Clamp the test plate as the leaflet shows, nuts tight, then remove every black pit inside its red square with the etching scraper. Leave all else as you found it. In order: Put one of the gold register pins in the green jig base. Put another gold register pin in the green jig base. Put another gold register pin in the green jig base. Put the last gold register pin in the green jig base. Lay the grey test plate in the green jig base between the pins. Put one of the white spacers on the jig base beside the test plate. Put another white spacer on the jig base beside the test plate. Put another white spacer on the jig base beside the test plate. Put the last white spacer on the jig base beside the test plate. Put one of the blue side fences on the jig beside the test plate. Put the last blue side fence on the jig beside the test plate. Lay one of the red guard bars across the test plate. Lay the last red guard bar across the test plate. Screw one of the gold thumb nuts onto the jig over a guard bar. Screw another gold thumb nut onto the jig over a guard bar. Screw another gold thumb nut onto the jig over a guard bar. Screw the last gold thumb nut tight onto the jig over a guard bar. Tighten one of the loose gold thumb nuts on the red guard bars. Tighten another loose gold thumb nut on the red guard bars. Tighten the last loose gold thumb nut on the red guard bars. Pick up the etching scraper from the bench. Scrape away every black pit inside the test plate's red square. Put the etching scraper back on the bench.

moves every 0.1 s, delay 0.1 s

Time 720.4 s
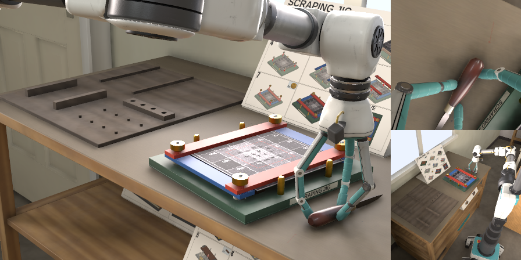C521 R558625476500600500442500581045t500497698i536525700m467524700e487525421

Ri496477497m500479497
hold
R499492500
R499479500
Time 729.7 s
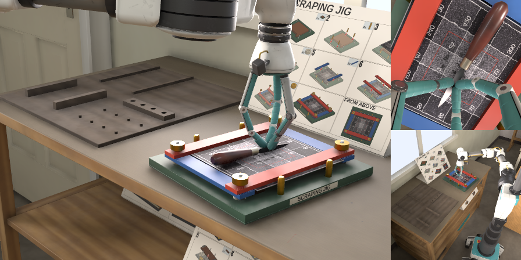C521 R534615529498600499441500581002t500490698i503504699m494504698e498531447

R482502516500480500500
R477502520499476500500
R488502509500489500500
R508502487500516501500
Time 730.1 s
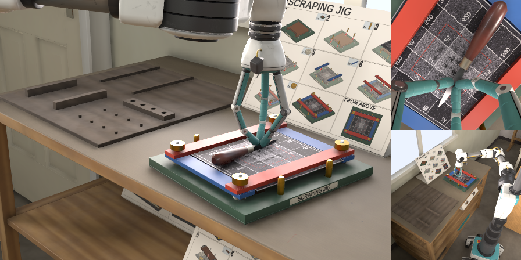C521 R529615534499600498426501567002t500489698i503504699m494504698e499532450

R525502463500543501500
R532503445500559501500
R520502461500541500500
R499501500500500500500
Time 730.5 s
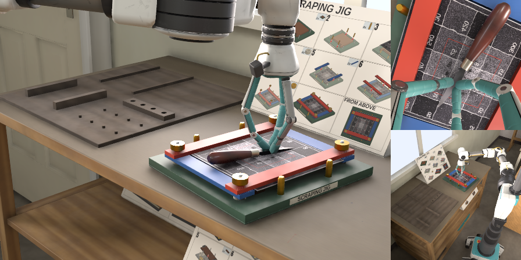C521 R537616522497600499466500594003t500490698i502505699m493505698e497530441

R475501536500459500500e508504527
R455501556499433500500
R463501540499450500500
R494501505500494500500
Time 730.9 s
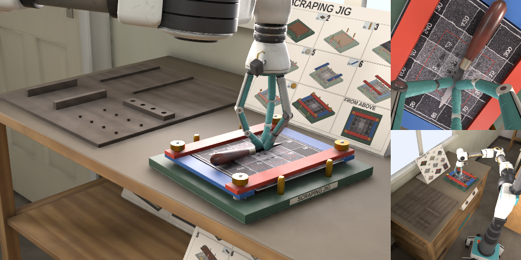C521 R528616534498600497425500566003t500489699i503504698m493505698e499532450

R525501468500538500500
R539501442501566500500
R528501454500550500500
R504501493500506500500
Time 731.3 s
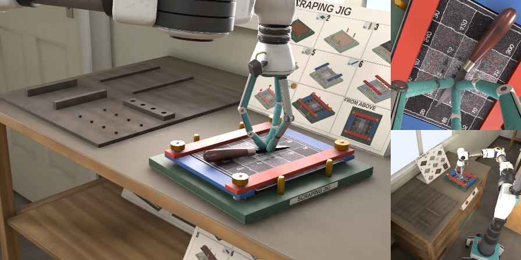C521 R536615523497600499463500593003t500490698i502505698m493505698e497530442

R477501532499461500500
R456501554499434500500e510507536
R463501540499450500500
R494501506500494500500
